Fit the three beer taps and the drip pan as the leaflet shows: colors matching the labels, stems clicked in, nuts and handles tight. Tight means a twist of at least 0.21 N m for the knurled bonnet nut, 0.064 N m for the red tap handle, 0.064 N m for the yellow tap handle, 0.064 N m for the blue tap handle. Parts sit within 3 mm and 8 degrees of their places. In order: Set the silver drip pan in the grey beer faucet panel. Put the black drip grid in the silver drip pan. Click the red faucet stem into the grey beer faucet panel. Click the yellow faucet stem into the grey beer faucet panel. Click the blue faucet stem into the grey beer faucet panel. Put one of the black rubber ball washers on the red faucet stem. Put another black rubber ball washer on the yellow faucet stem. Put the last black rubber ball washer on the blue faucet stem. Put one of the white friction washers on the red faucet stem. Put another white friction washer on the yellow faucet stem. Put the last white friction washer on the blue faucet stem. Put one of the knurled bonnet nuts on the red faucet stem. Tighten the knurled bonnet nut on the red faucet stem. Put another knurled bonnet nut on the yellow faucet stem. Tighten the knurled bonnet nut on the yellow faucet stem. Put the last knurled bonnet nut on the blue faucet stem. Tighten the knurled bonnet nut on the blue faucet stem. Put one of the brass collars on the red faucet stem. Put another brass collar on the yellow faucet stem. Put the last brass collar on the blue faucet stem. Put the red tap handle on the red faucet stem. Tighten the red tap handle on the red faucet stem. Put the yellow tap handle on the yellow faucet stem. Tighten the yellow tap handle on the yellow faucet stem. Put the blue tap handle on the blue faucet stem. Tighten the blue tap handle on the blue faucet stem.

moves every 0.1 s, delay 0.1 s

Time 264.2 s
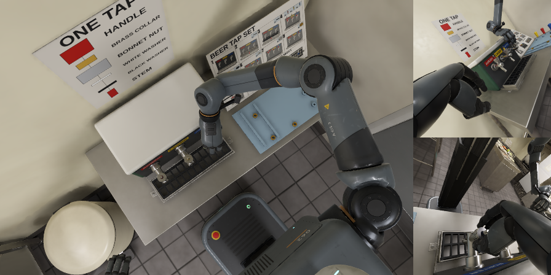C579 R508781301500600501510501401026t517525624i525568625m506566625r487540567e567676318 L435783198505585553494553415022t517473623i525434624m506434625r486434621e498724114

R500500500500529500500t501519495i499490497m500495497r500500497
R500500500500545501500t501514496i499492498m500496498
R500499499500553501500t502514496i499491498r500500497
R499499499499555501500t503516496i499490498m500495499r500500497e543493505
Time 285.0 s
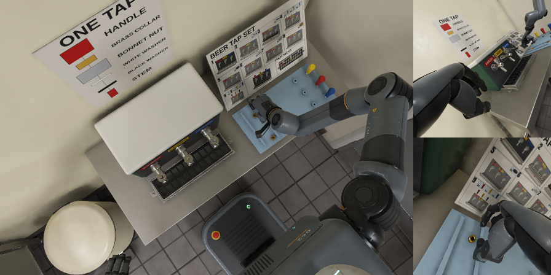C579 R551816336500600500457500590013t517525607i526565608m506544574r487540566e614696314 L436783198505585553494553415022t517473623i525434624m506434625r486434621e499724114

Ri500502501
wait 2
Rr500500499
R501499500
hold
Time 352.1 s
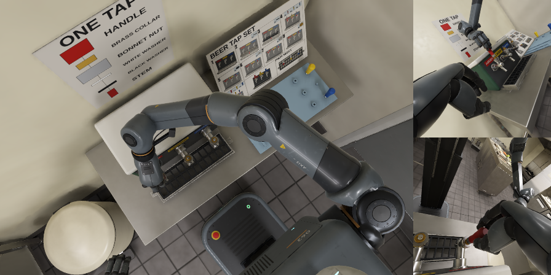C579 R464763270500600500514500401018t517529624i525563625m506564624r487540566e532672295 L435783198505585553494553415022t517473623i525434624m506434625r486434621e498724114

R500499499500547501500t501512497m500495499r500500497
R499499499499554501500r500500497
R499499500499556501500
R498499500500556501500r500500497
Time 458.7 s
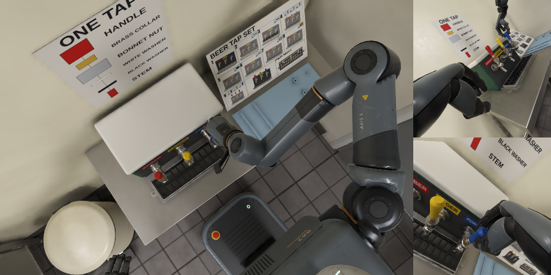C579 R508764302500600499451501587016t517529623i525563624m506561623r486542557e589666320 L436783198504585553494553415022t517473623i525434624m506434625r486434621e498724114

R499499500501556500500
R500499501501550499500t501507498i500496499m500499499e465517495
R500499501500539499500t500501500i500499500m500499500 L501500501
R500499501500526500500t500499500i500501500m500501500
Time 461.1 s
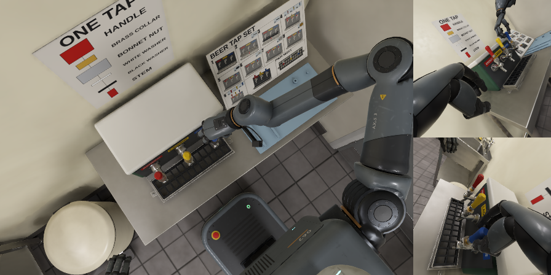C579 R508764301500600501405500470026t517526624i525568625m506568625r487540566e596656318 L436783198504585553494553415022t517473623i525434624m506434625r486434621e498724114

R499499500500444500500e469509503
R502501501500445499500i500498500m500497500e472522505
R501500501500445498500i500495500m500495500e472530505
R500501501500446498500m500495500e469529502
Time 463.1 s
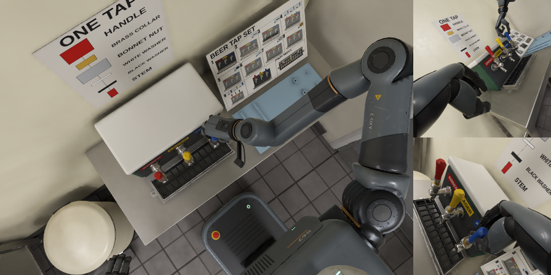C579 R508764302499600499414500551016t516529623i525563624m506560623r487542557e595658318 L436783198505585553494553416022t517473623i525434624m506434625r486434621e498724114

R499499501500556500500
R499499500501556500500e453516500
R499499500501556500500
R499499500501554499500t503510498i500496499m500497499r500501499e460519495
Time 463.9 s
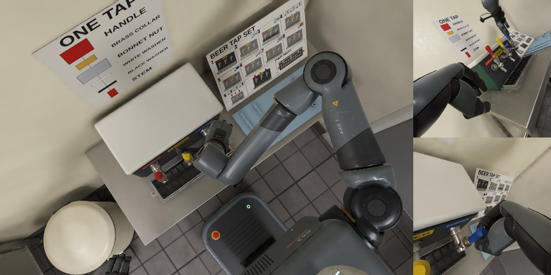C579 R509764302500600500539500592019t514527623i525564624m506561624r487542557e569674319 L436783199504585553494553415022t517473623i525434624m506434625r486434621e498724114

Rt501498500i500503500m500503500
Rt501498500i500502500
R499500500500499499500 L500500499
R499500500500489499500t501500500i500501500m500503500r500499503
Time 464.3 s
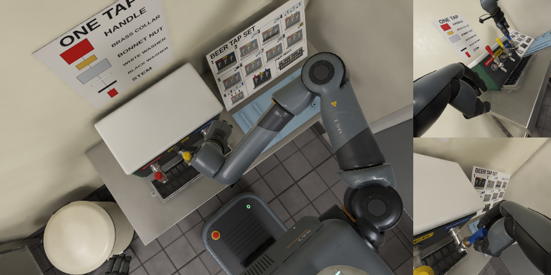C579 R508764302500600500541500591023t515525623i525566624m506564624r487542557e567675319 L435783199505585553494553415022t517473623i525434624m506434625r486434621e498724115

R500499500501477500500i500501500m500503500r500499505
R501499500501463501500i500501500m500503500r500498506
R501500500500452500500i500501500m500502501r500499506e532483506 L501499500
R501500500500446500500
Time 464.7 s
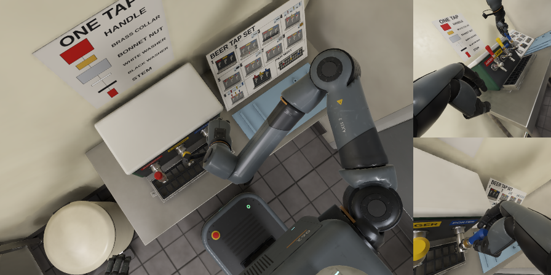C579 R508764302500600500500500600025t516525623i525567624m506567624r487540563e572672320 L435783198505585553494553416022t517473623i525434624m506434625r486434621e498724115

R500499500500444500500t501502500i500498500m500499500r500500503e547482503
R501500500500444500500t501505500i500496500m500495500e546482499
R501500499499445500500t500501500i500496500e549491497
R501500500499455500500t500499500i500496500m500495500
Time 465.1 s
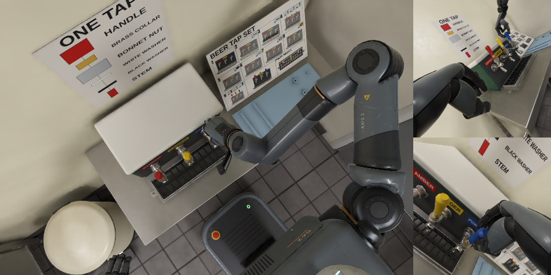C579 R508764301501600501426500568021t517527624i525565624m506565625r487540567e589664320 L436783198505585553494553415022t517473623i525434624m506434625r486434621e498724114

R501500502500468501500i500496500m500495500
R500500501500492501500i500501500m500498500
R500500500499516501500t500505499i500498499m500499499r500500499
R500500500499536500500t501509498i500496498m500498498r500500497e481509504
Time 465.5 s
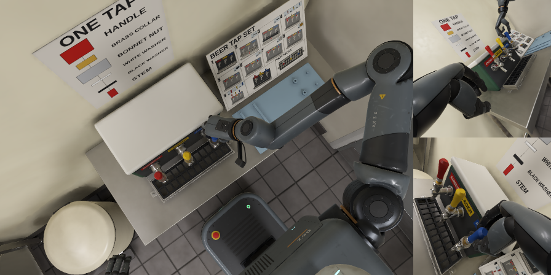C579 R508764302500600501409500542020t517526623i525564625m506561625r487540567e600664319 L436783199505585553494553415022t517473623i525434624m506434625r486434621e498724114

R500500500499549500500t501510498i500496499
R499500500500555500500i500496499m500497499r500500497e456516504
R499499500500555500500t503510498i500495499m500497499r500500497
R499499500501546500500t504510498m500496499r500500497e460513498
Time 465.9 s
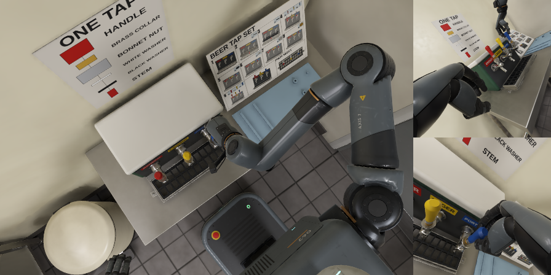C579 R508764302500600499460501592017t514528623i525563624m506561624r487540563e588669321 L436783198504585553494553415022t517473623i525434624m506434625r486434621e498724114

R499499499501535500500t505510498m500497499r500500497
R499499500501530500500t506510498r500500497
R499499500500528500500t507510498
R499499500500528500500r500501498e481506497
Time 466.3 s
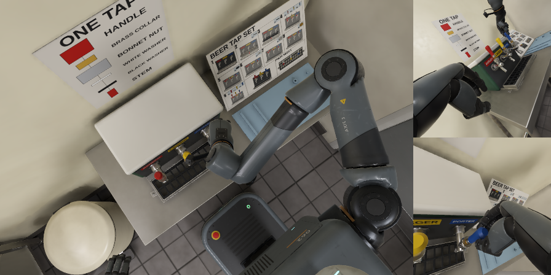C579 R509764302499600500511500599016t514529623i525563624m506560624r487540559e575675320 L436783198504585553494553415022t517473623i525434624m506434625r486434621e498724114

R499500500500527499500e480501496
R498499500500518499500
Rr500501499
R499499501500502500500
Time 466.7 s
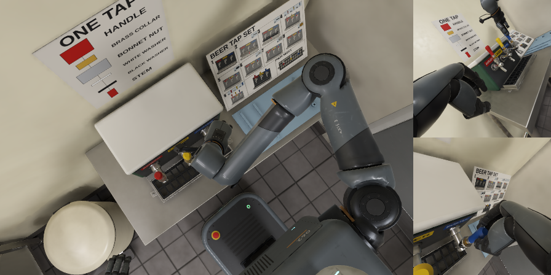C579 R508764301500600500541500591016t515529623i525563624m506561624r487541558e568677319 L435783198505585553494553415022t517473623i525434624m506434625r486434621e499724114

hold
Rt504508499r500501499
Rt502503500i500498500m500499500r500501500
Rt500499500i500501500m500501500r500499500
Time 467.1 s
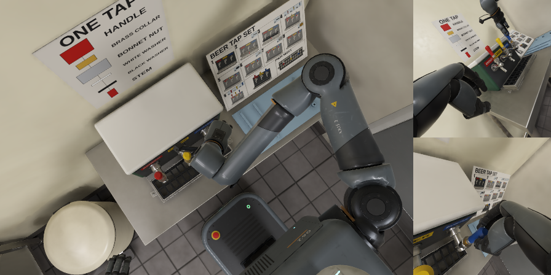C579 R508764302500600500541500591017t515528623i525563624m506561624r487542557e568677319 L436783198504585553494553415022t517473623i525434624m506434625r486434621e498724114

R500500500m500501500r500499501
Rt500499500i500502500m500502500
R500500500t500498500i500503500m500503500
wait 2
Rt501500500i500501500m500503500r500499503
Ri500501500m500503500r500499505
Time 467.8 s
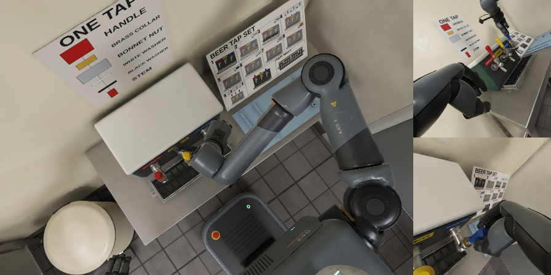C579 R508764302500600500542500591024t515525624i525567625m506565624r487541558e568677319 L435783198505585553494553415022t517473623i525434624m506434625r486434621e498724114

R500499500t501500500i500501500r500499506
R500492500t501500500r500500505
R501484501t501499500i500502500m500502500r500500504
R506480504500497500500t501493500i501508500m500508500
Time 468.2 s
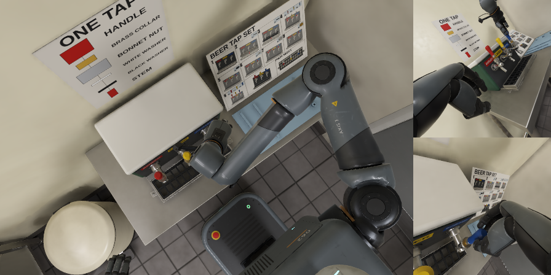C579 R508761302500600500542500591026t516525624i525568625m506568624r487540565e568676319 L435783198505585553494553415022t517473623i525434624m506434625r486434621e498724114

R514481508500494500500t500488500i501512500m500512500
R527490517500490500500r500500501e538483506
R539498526500485500500e554484504 L501499501
R546502529500483500500e564487499
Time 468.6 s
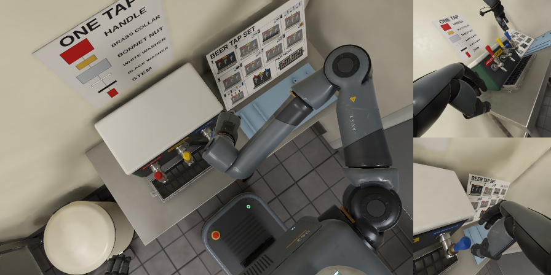C579 R516755307500600500530500595048t517515624i526579625m506579624r487540566e578670321 L435783198505585553494553416022t517473623i525434624m506434625r486434621e498724114

R545503526500484500500e568492494
R529503515500489501500e554510493 L500500499
R515501507500494500500e541527494
R508501505500496499500e533536493
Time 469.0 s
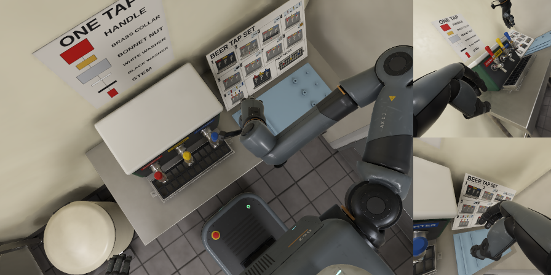C579 R532756316499600499511501599050t516513624i527580625m506580624r487540567e605668319 L436783198504585553494553415022t517473623i525434624m506434625r486434621e498724114

R506501504500497500500e530540490
R509500506501498500500e532543486
R512500507501498500500e527534485
R512501506500498500500e523523486
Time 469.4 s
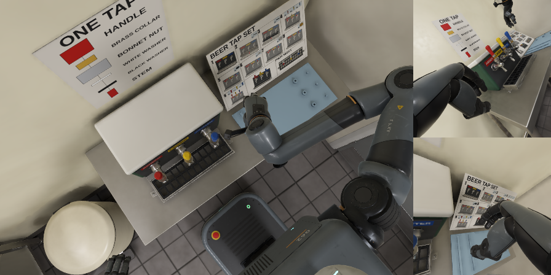C579 R536756318500600500506500600050t516513624i527580625m506580624r487540567e619685314 L435783198505585553494553415022t517473623i525434624m506434625r486434621e498724114

R509501505500497500500e521520486
R509501505500497500500e519515486 L500500500
R509501505501497500500e518514486 L499500500
R513500508501495500500e524518479 L500500500
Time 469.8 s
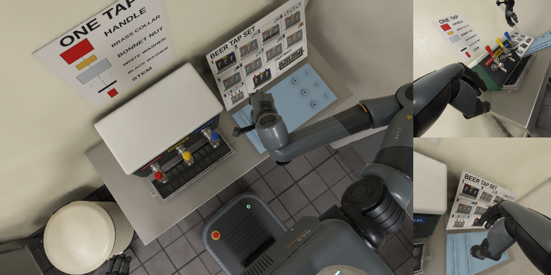C579 R540756320500600499501501600050t516513624i527580625m506580624r487540567e628694308 L436783198505585553494553415022t517473623i525434624m506434625r486434621e498724114

R519501511500492500500e532517471
R524501512500490500500e534508468
R527500513501490500500e533492471
R530500516501489500500e533469474
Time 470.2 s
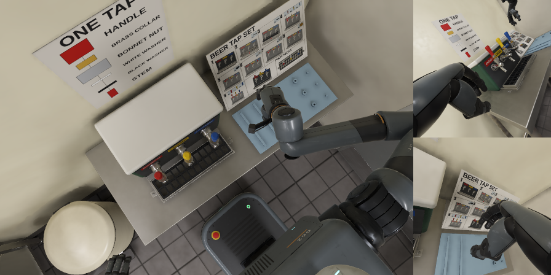C579 R549757325500600499488501599050t516513624i527580625m506580624r487540567e640699296 L436783198505585553494553415022t517473623i525434624m506434625r486434621e498724114

R530501516500488500500e529465474
R525501513500489500500e523476475
R520500510501492500500
R511500506
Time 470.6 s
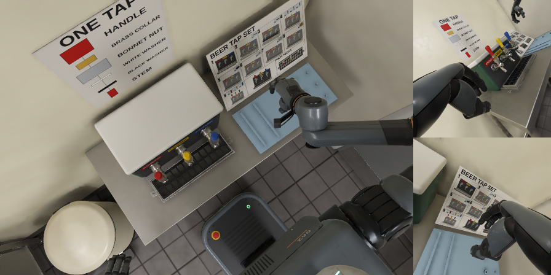C579 R560757331500600500472500596050t516513624i527580625m506580624r487540567e652688285 L436783198505585553494553416022t517473623i525434624m506434625r486434621e498724114

R504500503
R500500501500500500500
hold
hold
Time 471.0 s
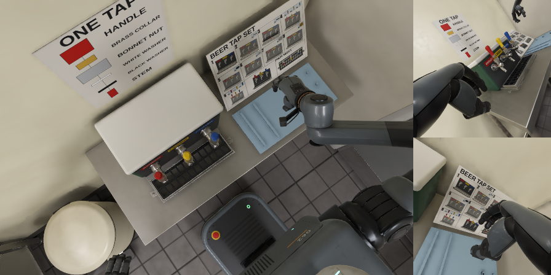C579 R562757332500600500470500595050t516513624i527580625m506580624r487540567e654687282 L436783198505585553494553415022t517473623i525434624m506434625r486434621e498724114

hold
hold
hold
hold
hold
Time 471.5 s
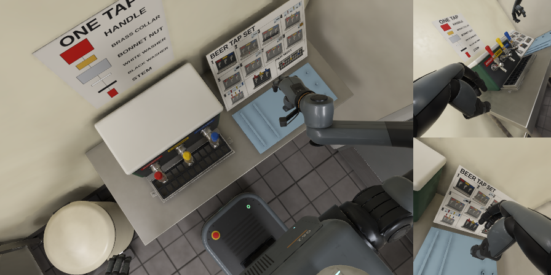C579 R562757332500600500470500595050t516513624i527580625m506580624r487540567e654687282 L436783198504585553494553415022t517473623i525434624m506434625r486434621e498724114

hold
hold
hold
hold
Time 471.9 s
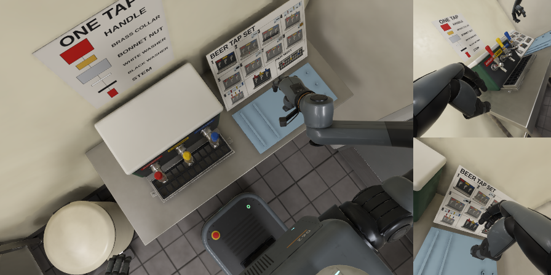C579 R562757332500600500470500595050t516513624i527580625m506580624r487540567e654687282 L436783198505585553494553415022t517473623i525434624m506434625r486434621e498724114

hold
hold
hold
hold
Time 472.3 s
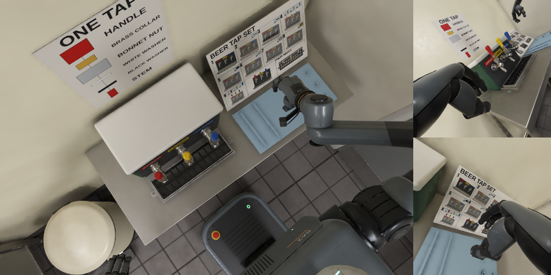C579 R562757332500600500470500595050t516513624i527580625m506580624r487540567e654687282 L436783198504585553494553415022t517473623i525434624m506434625r486434621e498724114

done
